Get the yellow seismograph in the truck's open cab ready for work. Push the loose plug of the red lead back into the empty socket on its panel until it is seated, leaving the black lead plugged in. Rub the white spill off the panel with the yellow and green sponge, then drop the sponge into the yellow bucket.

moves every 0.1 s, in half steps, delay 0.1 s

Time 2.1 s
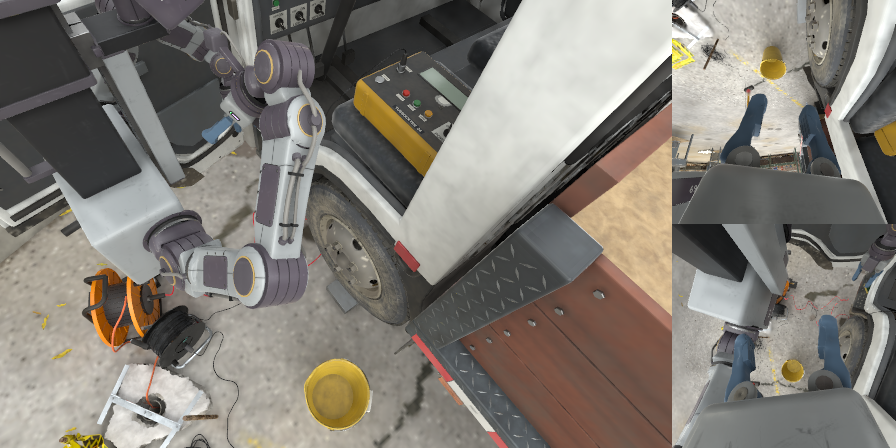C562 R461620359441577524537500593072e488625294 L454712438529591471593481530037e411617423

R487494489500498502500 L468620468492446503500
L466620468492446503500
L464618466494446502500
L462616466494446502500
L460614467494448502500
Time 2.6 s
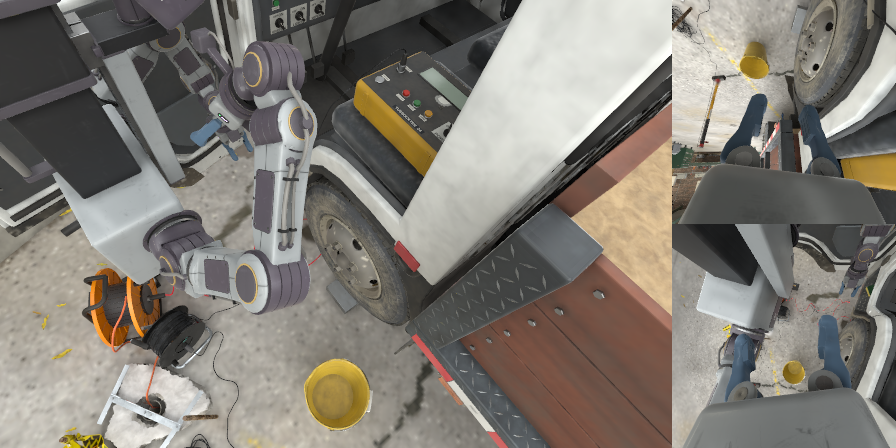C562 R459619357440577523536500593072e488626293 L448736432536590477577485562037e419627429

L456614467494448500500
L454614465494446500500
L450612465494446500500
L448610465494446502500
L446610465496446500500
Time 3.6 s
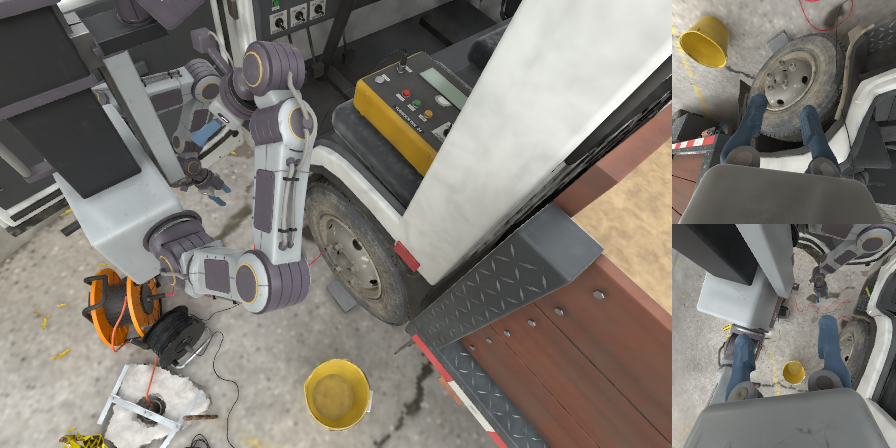C562 R459619357440577523536500593072e488626293 L428779418545589499517492598037e429675444

L423602463496446496500
L419600461496446496500
L417598461496448496500
L415594461494448494500
L413590463495448492500
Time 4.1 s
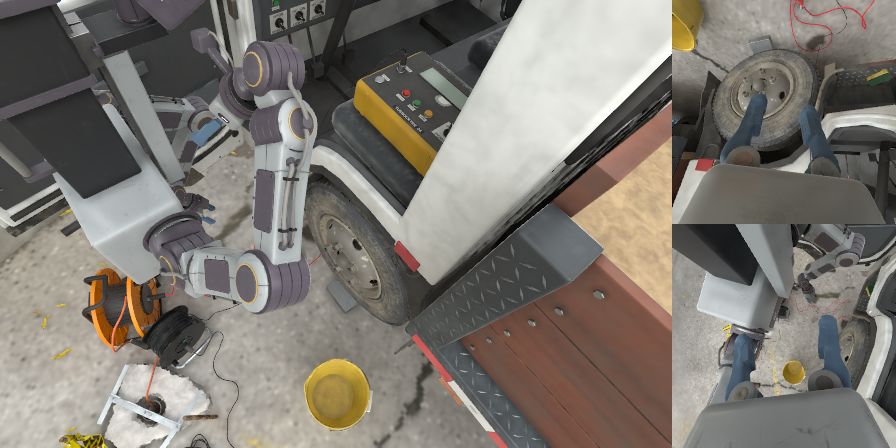C562 R459619357440577523536500593072e488626293 L414799411545588513482495598037e419704442

L418580465495452492500
L426568469495458492500
L444548478496470494500
L467528488498482498500
hold
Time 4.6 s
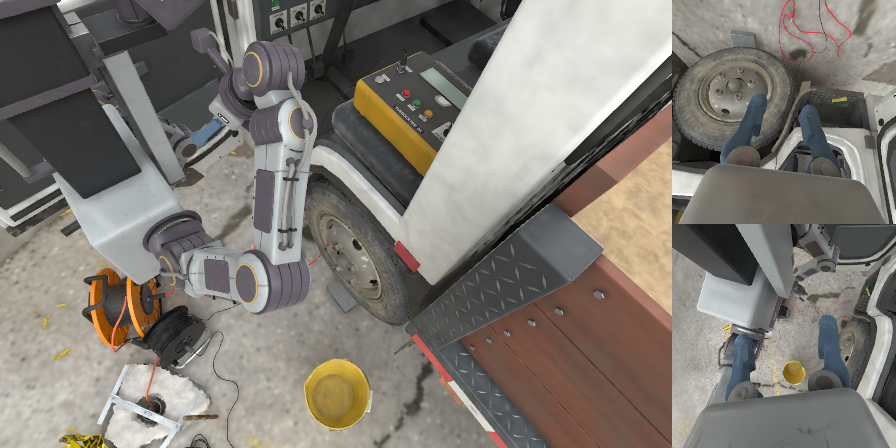C562 R459619357440577523536500593072e488626293 L400813405545586523455500589037e404723433

hold
hold
hold
B501500500
B508500500
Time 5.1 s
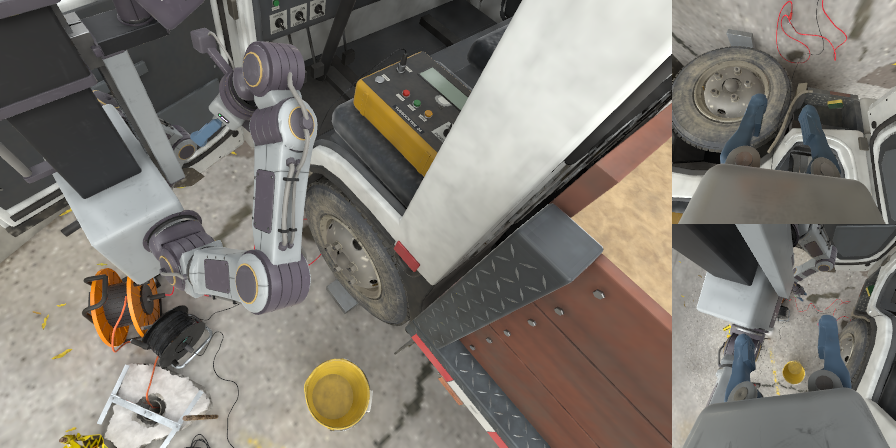C562 R459619357440577523536500593072e489626293 L399814405544587524453500588037e402724432

B520499499
B534498499
B547497498
B556497498
B562496498
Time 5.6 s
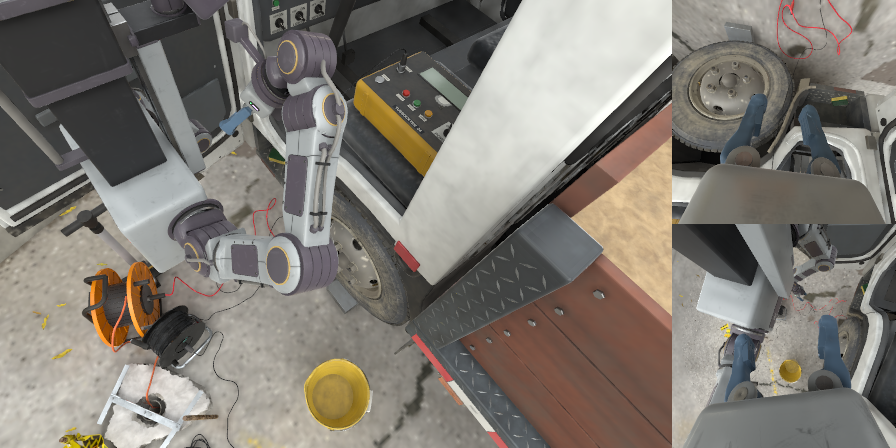C562 R471619366440577524537500593072e498626300 L411814414544587523453500588037e412724439

B565496498
B565496497
B560497497
B553497498
B543498499
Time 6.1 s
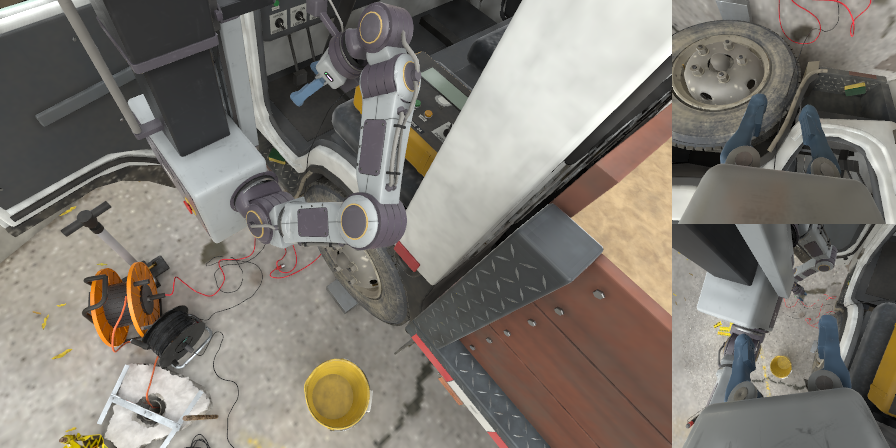C562 R498619384441577524537500593072e525626318 L439814433544587523454500589037e440724458

B531498499
B516499499
hold
hold
hold
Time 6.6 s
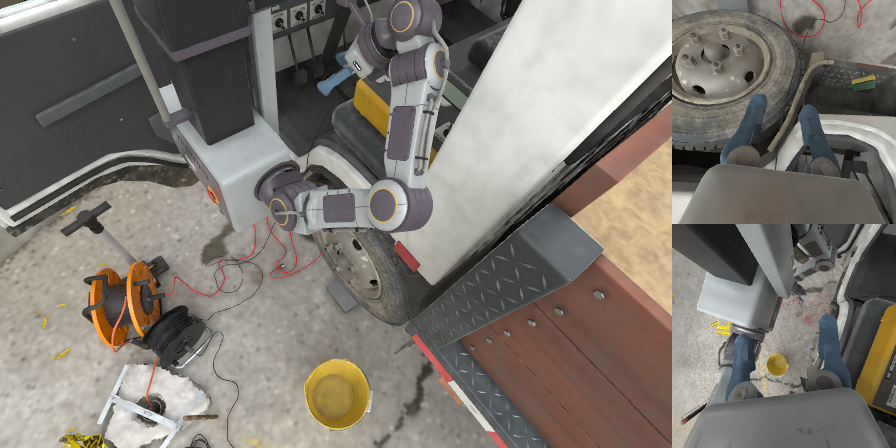C562 R507619390441577524538500593072e536626326 L448814439544587523454500589037e452724466

hold
hold
hold
R500502500 L500502500
R500508500e500508500 L500508500e500508500
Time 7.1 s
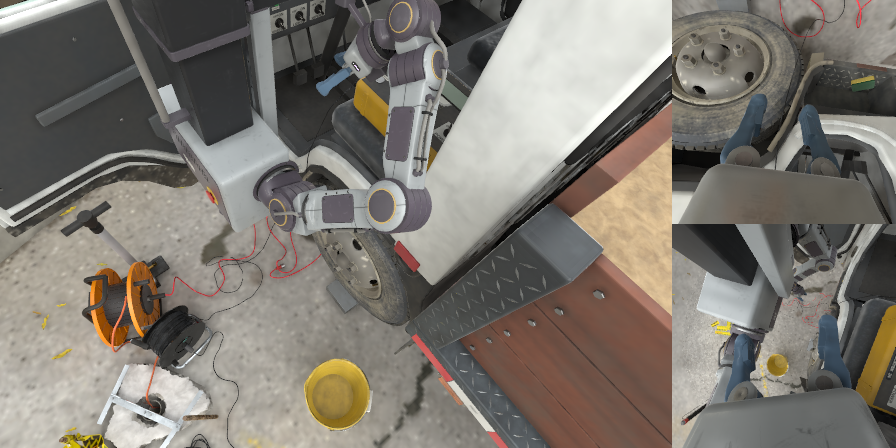C562 R507619390441577524538500593072e536626326 L448814439544587523454500589037e451724465

R500520500e500520500 L500520500e500520500
R500532500e500534500 L500532500e500534500
R500544500e500546500 L500544500e500546500
R500556500e500554498 L500556500e498554500
R500568500e500560494 L500568500e492562499
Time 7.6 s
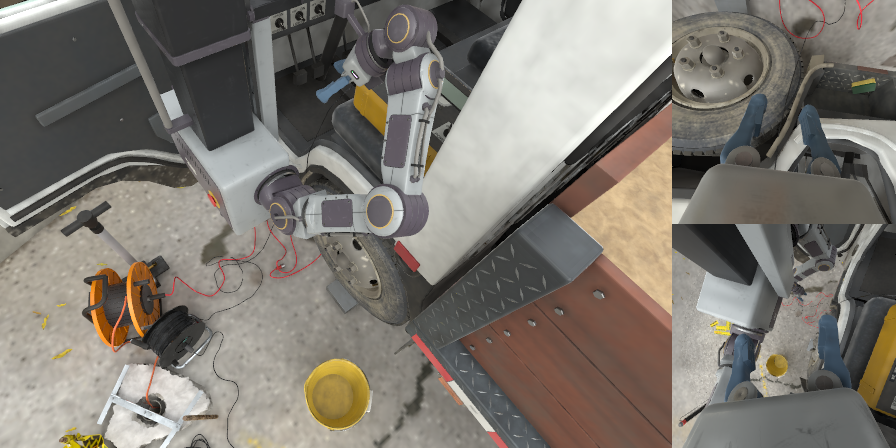C562 R507624390441577524538500593072e536630325 L448819439544587523454500589037e451728465

R500570500e500562494 L500570500e492562499
R500566500e500560496 L498566500e494562498
R500560500e500558498 L500560500e498558500
R500556500e500556500 L500556500e502556500
R500556500e500556500 L500556500e500556500
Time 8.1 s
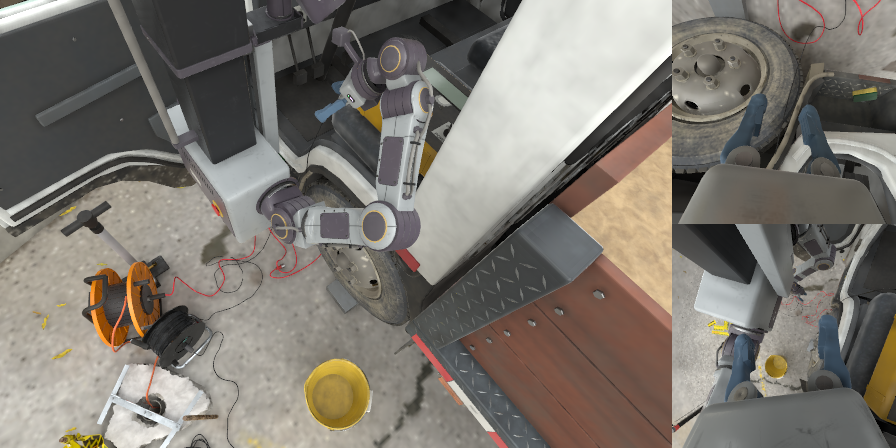C562 R507637390441577524538500593072e536642325 L448831439544587523454500589037e450740465

R500556500e500556500 L500556500e502556500
R500556500e500556502 L500554500e502556500
R500558500e500558500 L500558500e500558500
R500556500e500558502 L500556500e502558500
R500558500e500558500 L500560500e500560500
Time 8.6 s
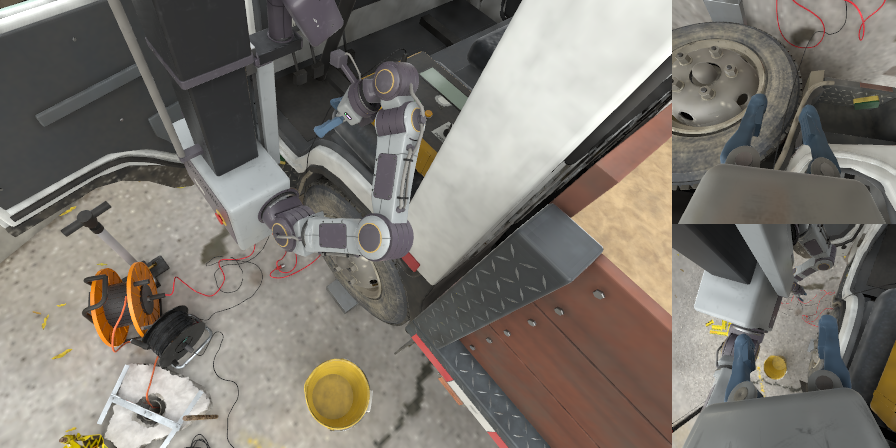C562 R507648390441577524538500593072e536653325 L448842439544587523454500589037e450751465

R500556500e500558502 L500556500e502558500
R500558500e500558500 L500558500e500558500
R500560500e500558500 L500558500e498558500
R500556500e500558500 L500556500e500558500
R500558500e500558500 L500558500e500558500
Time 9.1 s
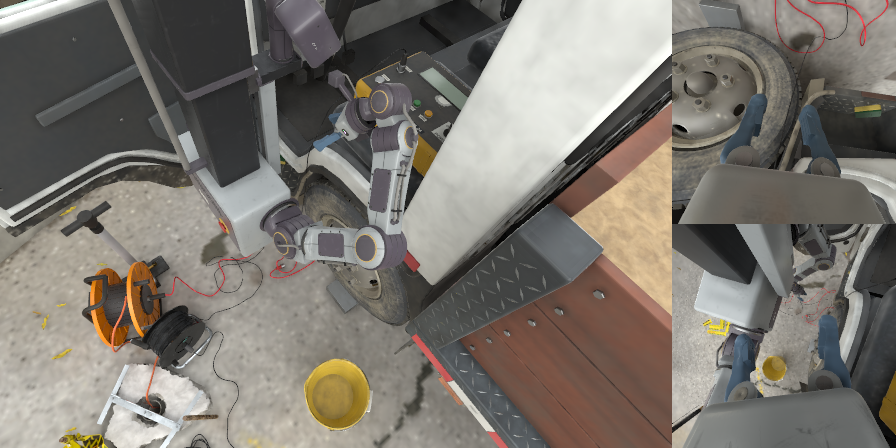C562 R507659390441577524538500593072e536664325 L448853439544587523454500589037e450762465

R500556500e500558500 L500558500e502558500
R500558500e500558500 L500558500e500558500
R500558500e500558500 L500556500e500558500
R500558500e500558500 L500558500e500558500
R500558500e500558500 L500558500e500558500
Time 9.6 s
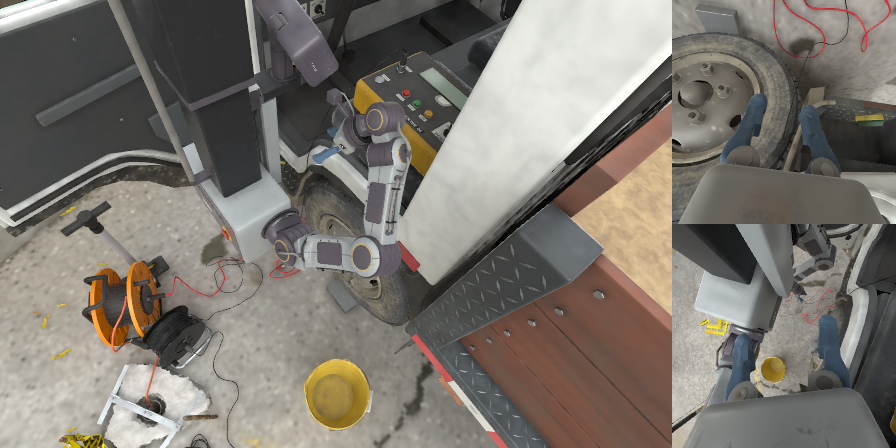C562 R507670390441577524538500593072e536675325 L448864439544587523454500589037e450773465

R500554500e500558502 L500554500e502556500
R500546500e500556506 L500546500e508554501
R500534500e501544508 L500534500e510542501
hold
R500510500 L500510500
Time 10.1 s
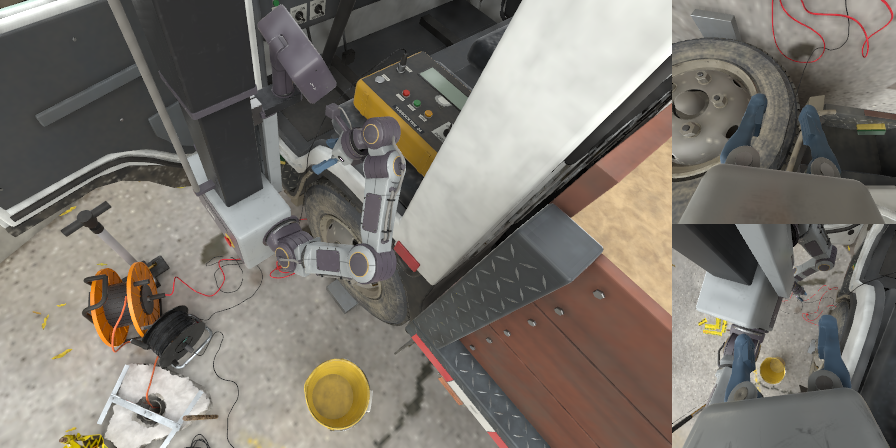C562 R507679390441577524538500593072e536685325 L448873439544587523454500589037e451783465

hold
hold
hold
hold
L500502500
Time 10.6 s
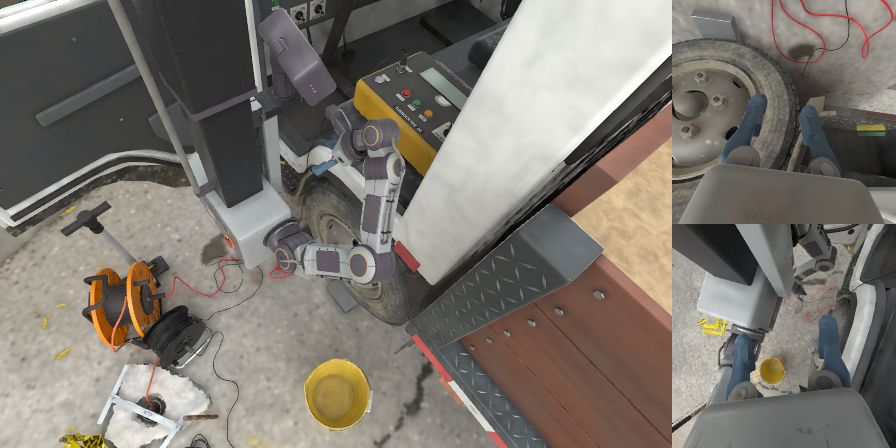C562 R507680390441577524538500593072e536687326 L448874439544587523454500589037e451785465

R500506500 L500506500
R500512500e500512500 L500512500e500512500
R500520500e500522502 L500522500e500522500
R500530500e500532502 L500530500e502532500
R500538500e500540502 L500538500e502540500
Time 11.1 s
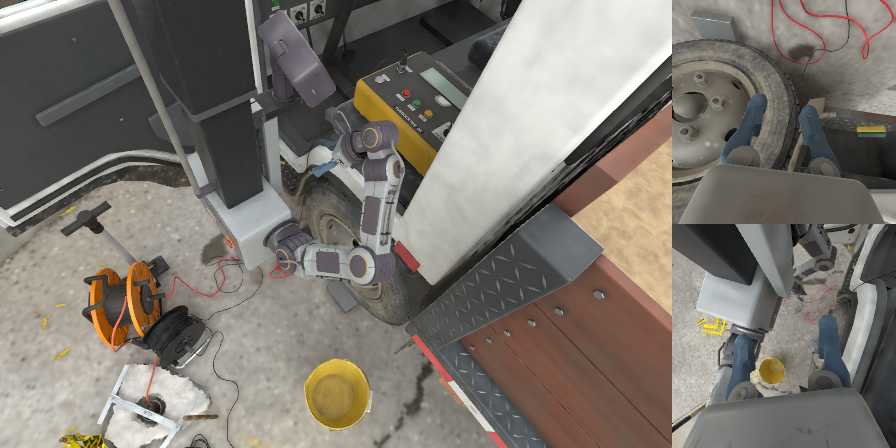C562 R507682390441577524538500593072e536688325 L448876439544587523454500589037e451786465

R500548500e500548500 L500548500e500548500
R500556500e500554498 L500556500e498554500
R500564500e500558496 L500564500e494560498
R500570500e500560494 L500568500e492562499
R500566500e500560496 L500566500e494562498
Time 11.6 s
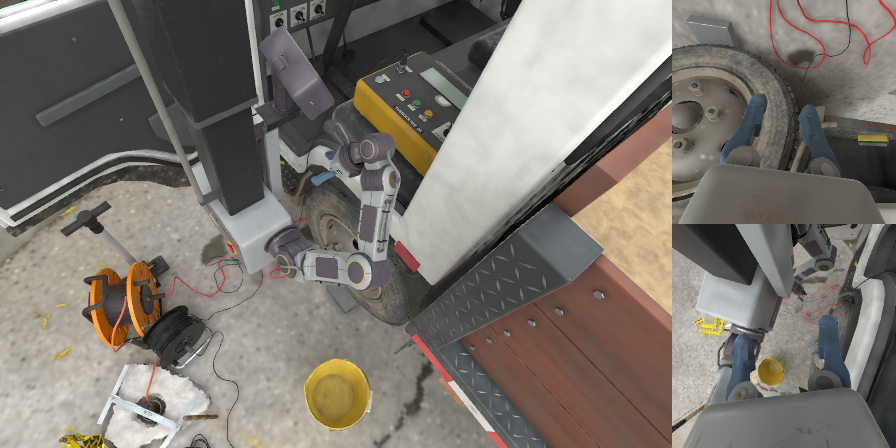C562 R507692390441577524538500593072e536697325 L448886439544587523454500589037e451795465

R500562500e500560496 L500564500e496560500
R500558500e500558500 L500560500e500558500
R500558500e500558500 L500558500e500558500
R500560500e500558500 L500558500e500558500
R500560500e500558498 L500558500e498558500
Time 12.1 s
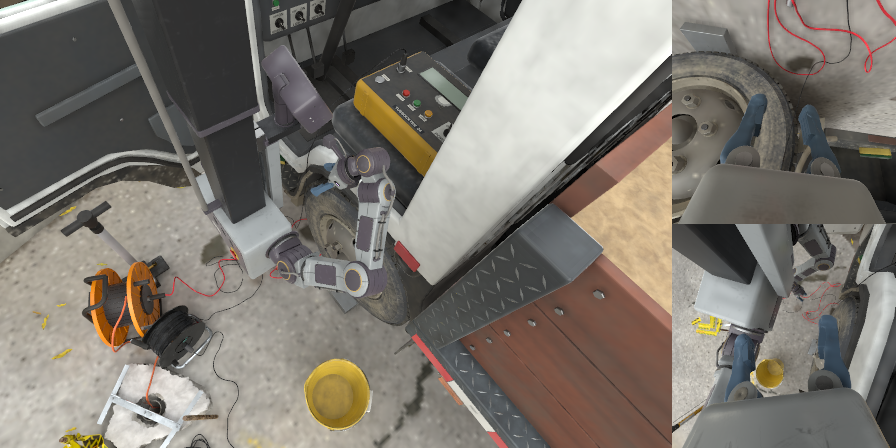C562 R507704390441577524538500593072e536708325 L448898439544587523454500589037e450807465

R500558500e500558500 L500558500e500558500
R500556500e500558502 L500556500e502558500
R500558500e500558500 L500558500e502558500
R500558500e500558500 L500556500e500558500
R500556500e500558500 L500556500e500558500
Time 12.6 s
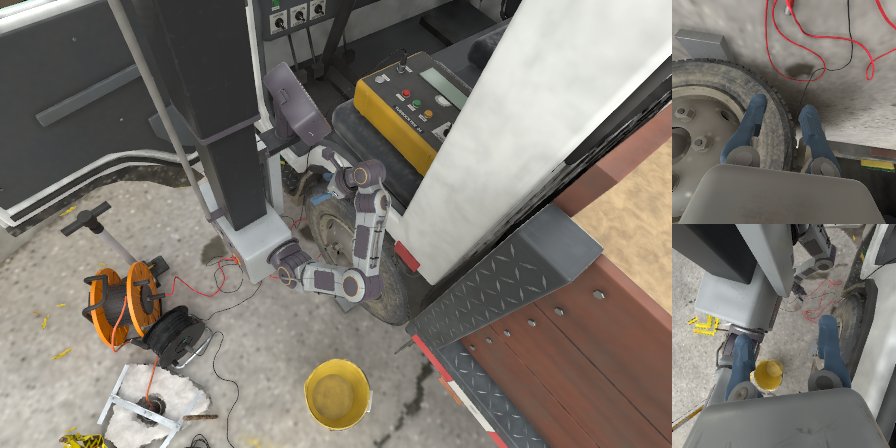C562 R507715390441577524538500593072e536720325 L448909439544587523454500589037e450818465

R500558500e500558500 L500560500e498560500
R500558500e500558500 L500560500e500560500
R500560500e500560500 L500560500e500558500
R500558500e500558500 L500556500e502558500
R500556500e500558500 L500556500e502558500
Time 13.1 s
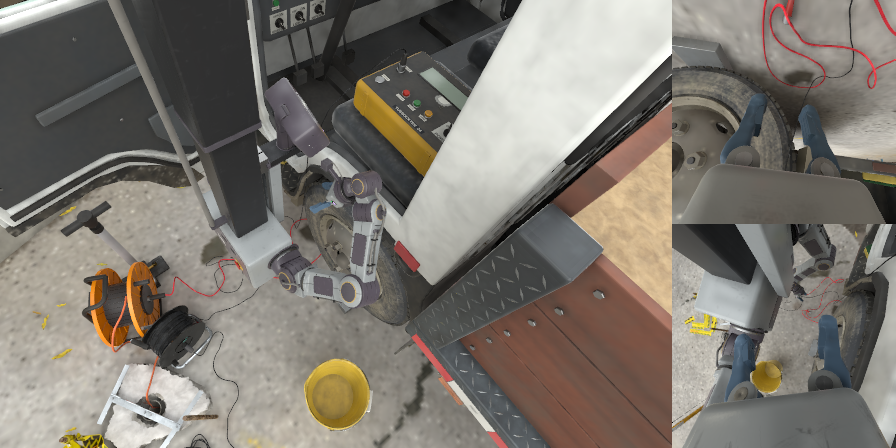C562 R507726390441577524538500593072e536731325 L448920439544587523454500589037e450829465

R500560500e500558500 L500560500e500558500
R500560500e500558500 L500560500e498558500
R500560500e500558500 L500558500e498558500
R500556500e500558500 L500556500e500558500
R500558500e500558500 L500558500e500558500
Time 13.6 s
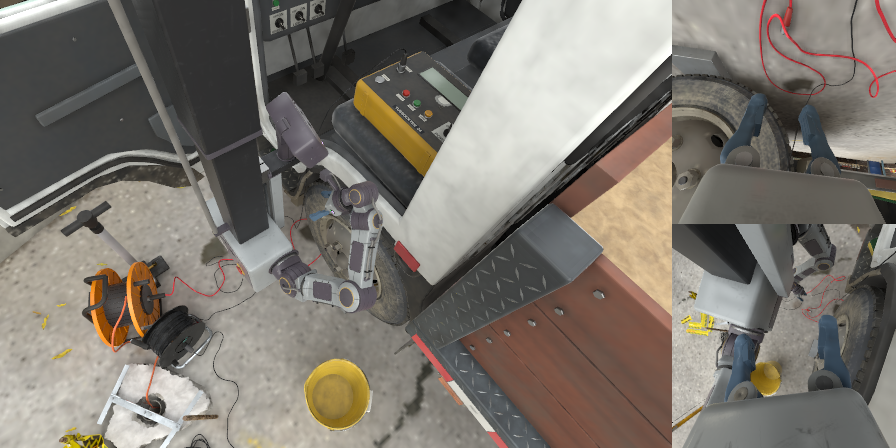C562 R507737390441577524538500593072e536742325 L448932439544587523454500589037e450840465

R500558500e500558500 L500558500e500558500
R500556500e500558500 L500556500e502558500
R500556500e500558500 L500558500e502558500
R500558500e500558500 L500558500e500558500
R500560500e500558500 L500560500e498558500
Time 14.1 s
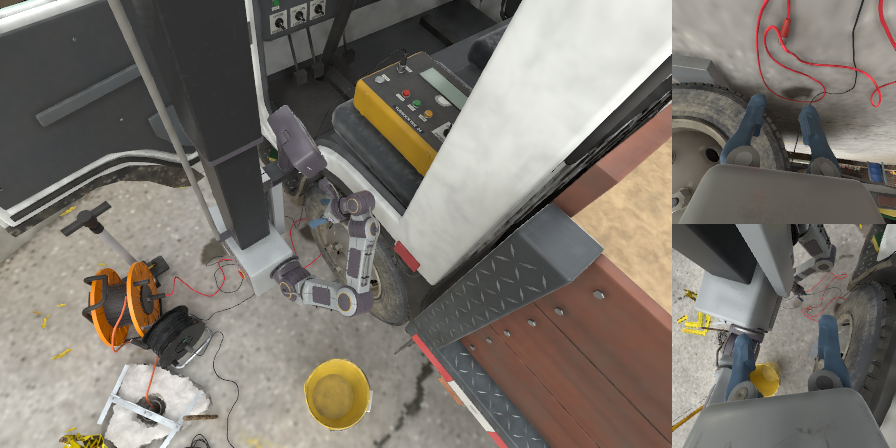C562 R507748390441577524538500593072e536753325 L448942439544587523454500589037e450851465

R500556500e500558500 L500556500e500558500
R500558500e500558500 L500558500e500558500
R500556500e500558502 L500556500e502558500
R500560500e500560500 L500560500e500560500
R500558500e500560500 L500558500e502560500
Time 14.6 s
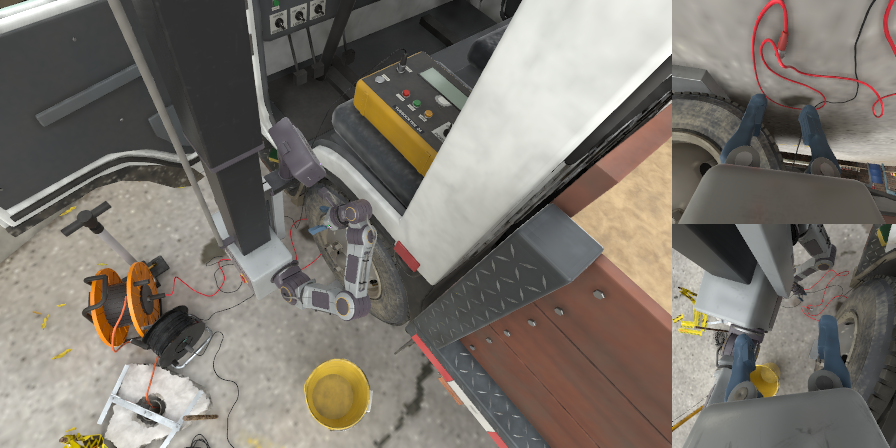C562 R507759390441577524538500593072e536764325 L448954439544587523454500589037e450862465

R500562500e500560500 L500562500e500560500
R500558500e500560500 L500558500e500558500
R500560500e500558500 L500558500e500558500
R500556500e500558502 L500556500e502558500
R500550500e500558504 L500550500e506556502
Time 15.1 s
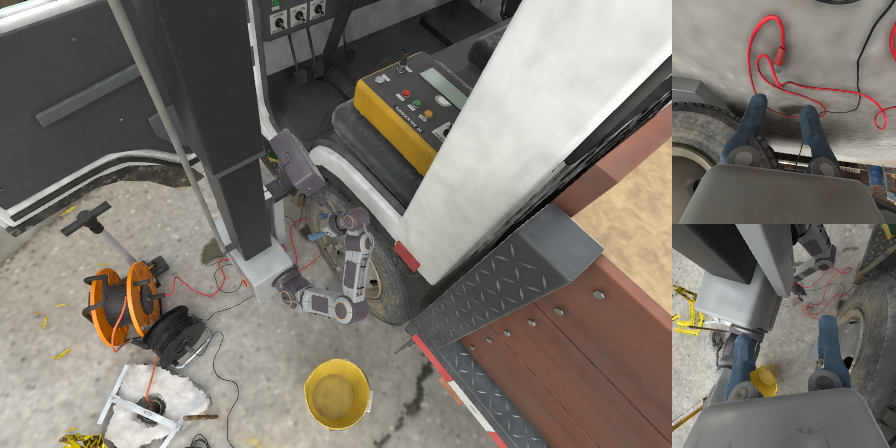C562 R507771390441577524538500593072e536775325 L448965439544587523454500589037e450873465

R500542500e501552508 L500544500e508552501
R500534500e500542506 L500534500e506540502
R500524500e500530504 L500526500e504528500
R500516500
hold
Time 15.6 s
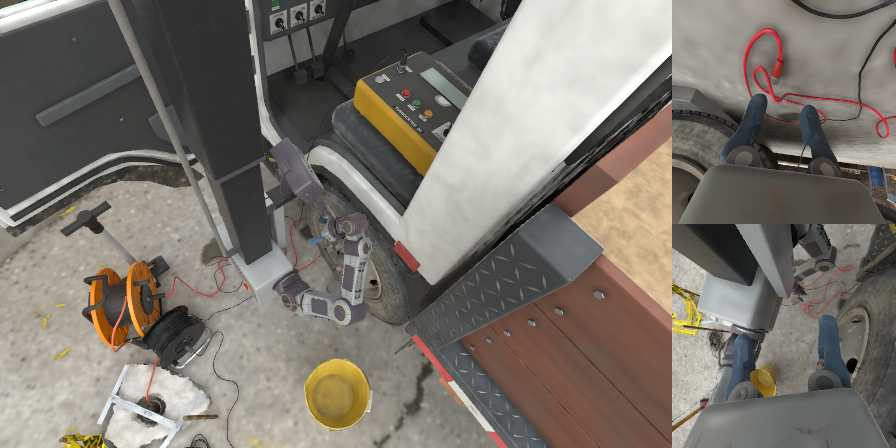C562 R507778390441577524538500593072e536785326 L448972439544587523454500589037e451882466

L500504500
hold
hold
L506518500
L514536499500502500500
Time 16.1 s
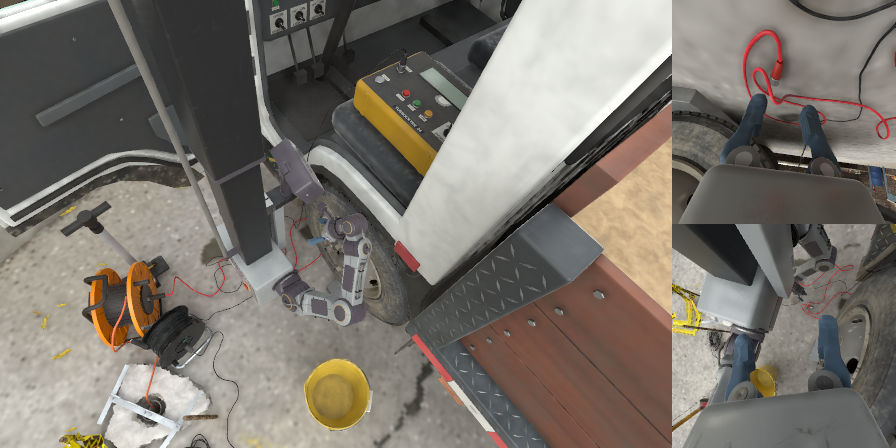C562 R507778390441577524538500593072e536785326 L448973439544587523454500589037e451883465

L522558501500504500500
L526574500500506500500
L526584500
L524588500500504500500
L518582501
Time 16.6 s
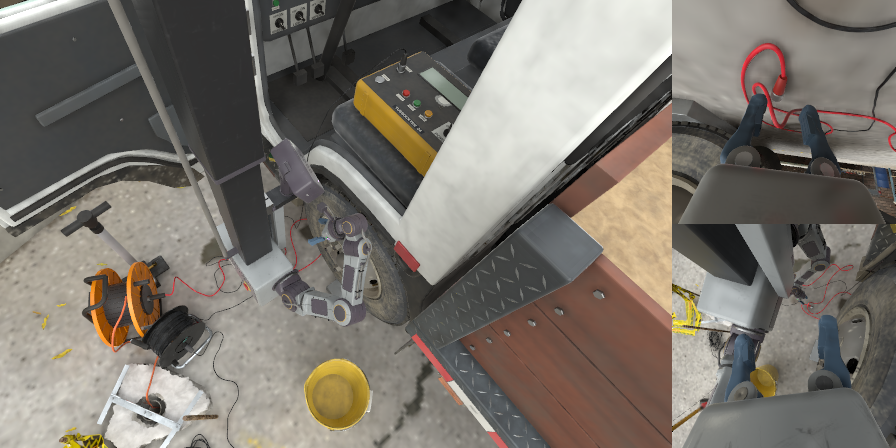C562 R507778390441577524538500593072e536785326 L453985439545586522457500590037e446887463

L510574501
L506558502
L502544502
L500526502
L500514500
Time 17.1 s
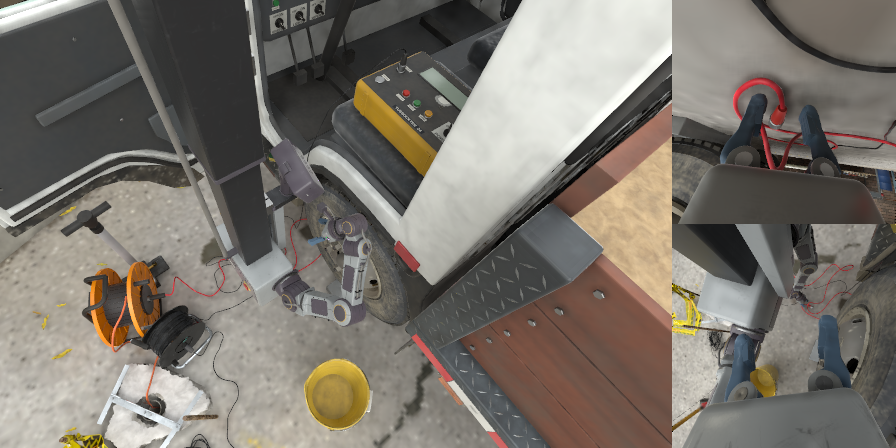C562 R507778390441577524538500593072e536785326 L455998439546586522457500590037e438892452

hold
hold
hold
hold
hold
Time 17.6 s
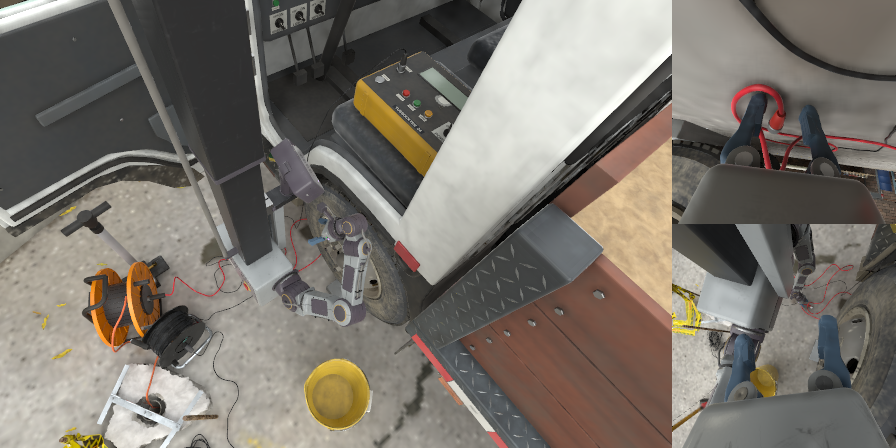C562 R507778390441577524538500593072e536786326 L455999439545586522457500590037e437893449

L500502500
L500504502
L500506500
L500506500
L500508500
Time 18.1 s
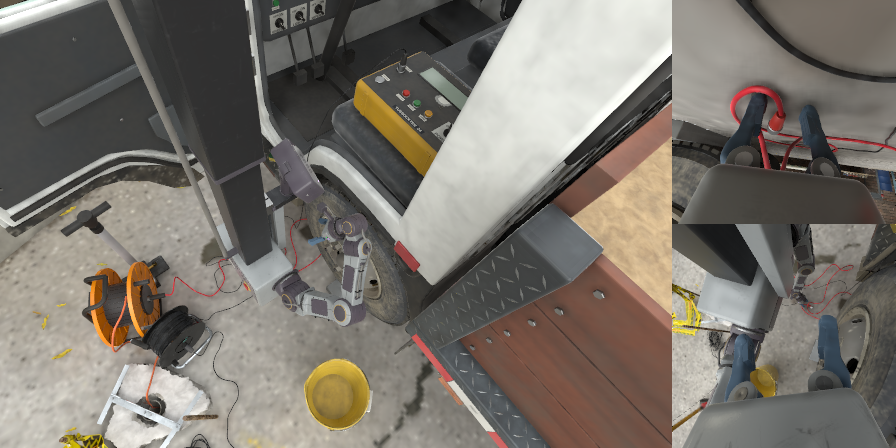C562 R507778390441577524538500593072e536786326 L455999439545586522457500590037e436893449

L500508500
L500500500
hold
hold
hold
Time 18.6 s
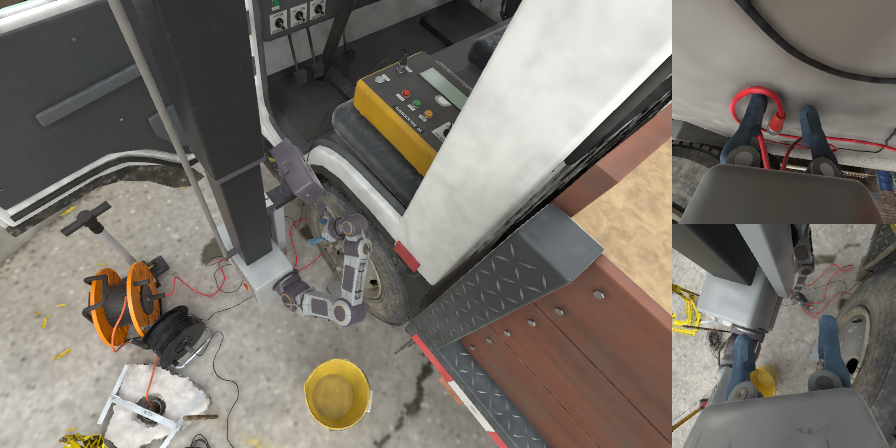C562 R507779390441577524538500593072e536786325 L455999439545586521457500590037e436893448

hold
hold
L508500503
L521500509
L533500516
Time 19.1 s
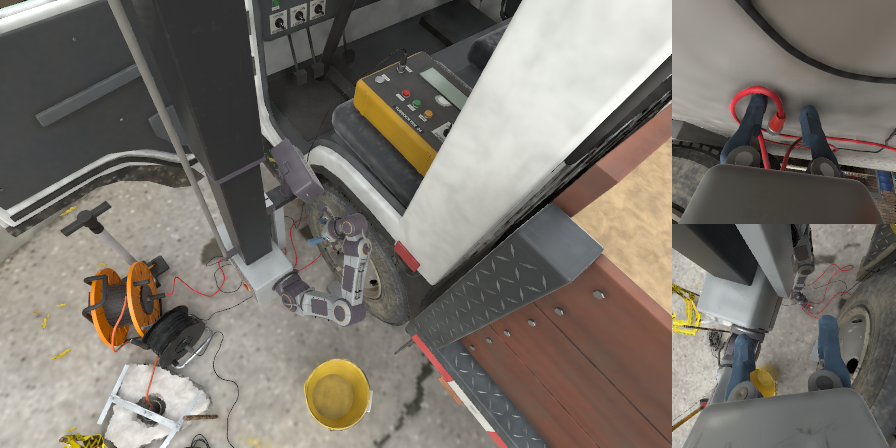C562 R507778390441577524538500593072e536786326 L455999439545587521457500590037e436893448

L543500521
L548500523
L545500519
L537500518
L529500514500500500490
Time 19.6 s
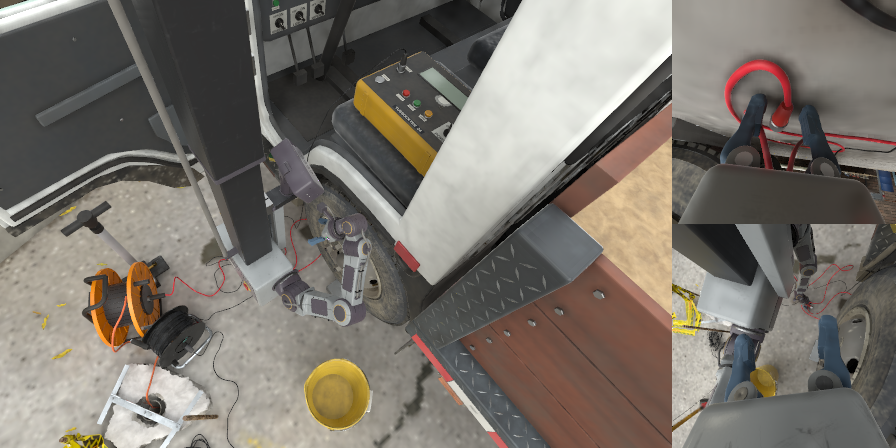C562 R507779390441577524538500593072e536786326 L462999442545587521457500590037e440893450

L517500509500500500463
hold
hold
hold
L502500500
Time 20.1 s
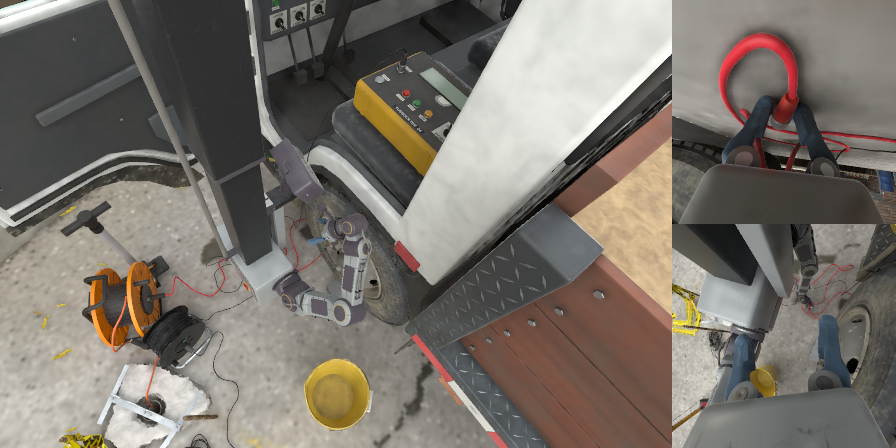C562 R507778390441577524538500593072e536786326 L465999444545587521457500590020e441892450

hold
hold
hold
hold
L488494493
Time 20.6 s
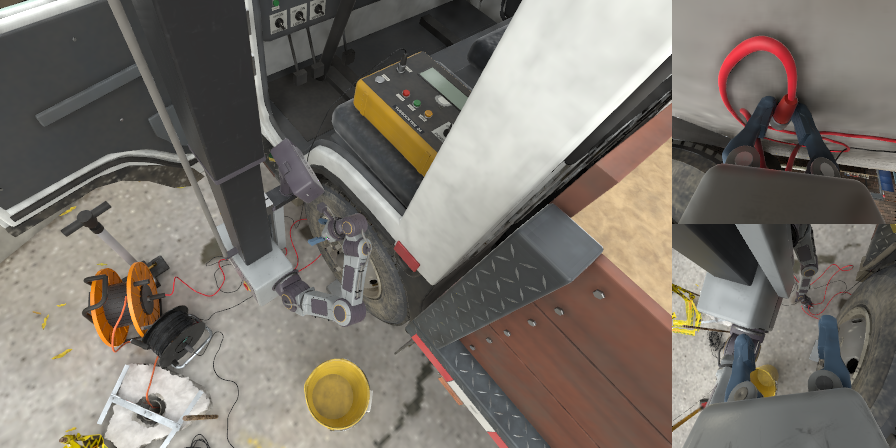C562 R507779390441577524538500593072e536786326 L465999444545587522457500590018e441892450

L473490488
L461484482
L455482481
L457478481
L459474481
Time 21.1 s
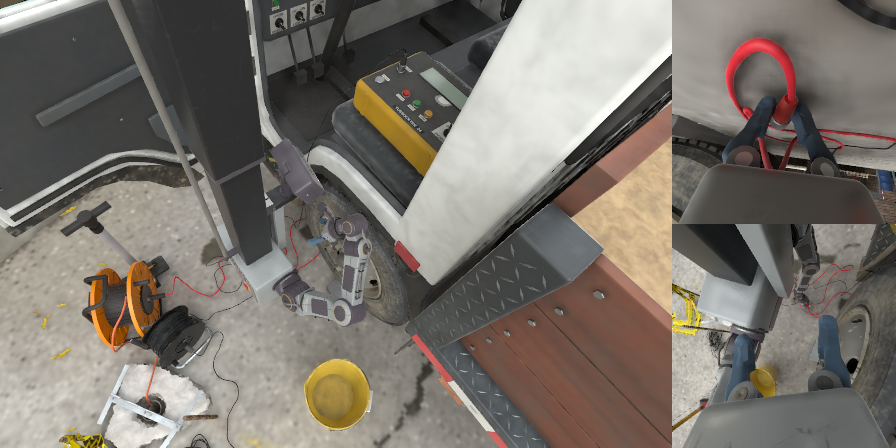C562 R507779390441577524538500593072e536786326 L460997441545587522457500590018e441892452

L463468482
L465462484
L469460486
L473456488
L475452488498500500500
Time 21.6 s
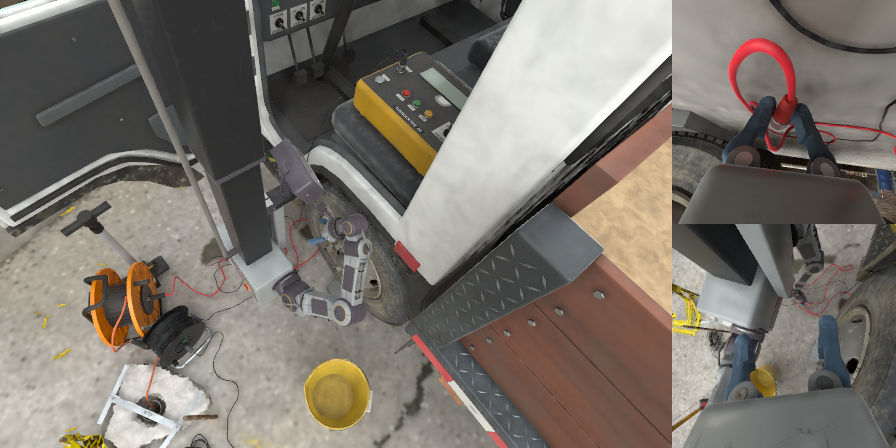C562 R507779390441577524538500593072e536786326 L453991438545587521457500591018e442890457

L479446489496498502500
L486432495494492504500e529470546
L494418502489486509500e532458564
L507406514483478513500
L521402523475474516500
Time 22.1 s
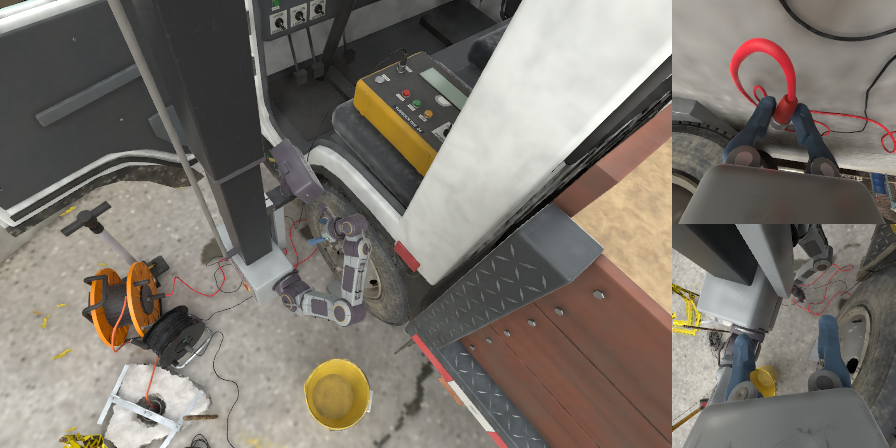C562 R507779390441577524538500593072e536786325 L449978437541589520454502589018e448886464

L534402530471470516500
L544404533467468514500
L546404537465466510500
L549406539464466508500
L545406541464468506500
